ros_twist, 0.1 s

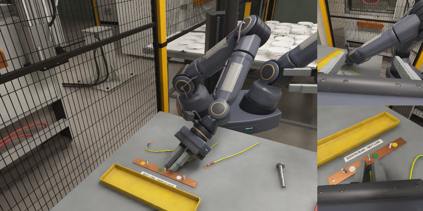R 482 -320 18, 37 -73 -57, -89 -45 0, 18. L 416 40 251, -37 -93 -7, -93 37 -1, 110. Camera 1031 -369 543, -87 3 -49, 6 100 -5

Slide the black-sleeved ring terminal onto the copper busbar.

right_twist: {linear: {x: -0.003, y: 0.007, z: 0.032}, angular: {x: 0.00, y: 0.00, z: 0.00}}
right_gripper: {position: 0.018}
left_twist: {linear: {x: 0.000, y: 0.000, z: 0.000}, angular: {x: 0.00, y: 0.00, z: 0.00}}
left_gripper: {position: 0.110}
